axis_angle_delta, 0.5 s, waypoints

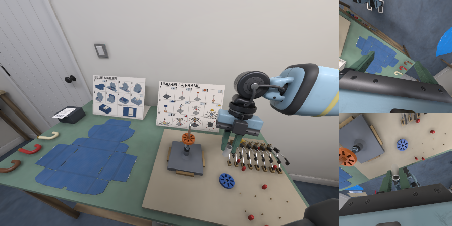R 380 -263 1039, -22 13 -97, -54 -84 1, 19. L 370 467 1291, 0 0 -100, 0 100 0, 110. Base. Head -12 36. Camera 187 -18 1356, 79 -17 -59, -21 -98 0

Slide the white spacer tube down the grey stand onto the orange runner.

right position: 11.0 9.7 7.6; rotation: 0.05 0.05 1.00 10.6; gripper: 1.4
left position: 0.0 0.0 0.0; rotation: -0.96 -0.29 0.00 0.1
